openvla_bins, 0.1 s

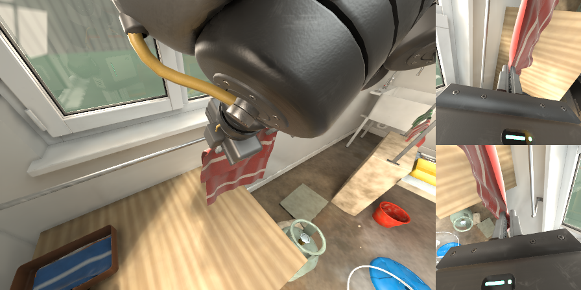R 141 -47 402, -21 33 92, -42 -88 22, 8. L 3 4 340, -22 33 92, 42 88 -22, 2. Base. Head 3 39. Camera 745, 0 -78 -63

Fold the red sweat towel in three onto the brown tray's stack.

128 128 128 128 128 128 13 128 128 128 128 128 128 0 128 128 128 128 128
